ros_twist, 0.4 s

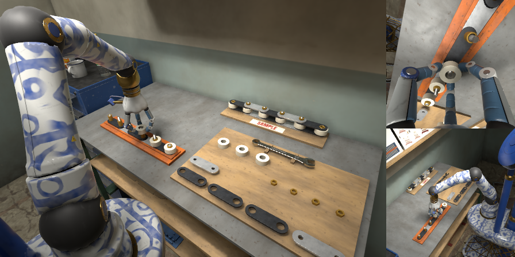R 422 278 66, 0 1 -100, 100 0 0, 35, tips 0 -27 146, 22 12 146, -21 12 146. Base. Camera 29 -342 542, 61 54 -58, 63 -78 -7

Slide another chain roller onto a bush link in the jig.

twist: {linear: {x: 0.000, y: 0.000, z: -0.010}, angular: {x: 0.00, y: 0.00, z: 0.00}}
gripper: {position: 0.019}
thumb: {thumb_x: 0.000, thumb_y: 0.000, thumb_z: 0.000}
index: {index_x: 0.000, index_y: 0.000, index_z: 0.000}
middle: {middle_x: 0.000, middle_y: 0.000, middle_z: 0.000}
cmd_vel: {linear: {x: 0.000, y: 0.000}, angular: {z: 0.000}}
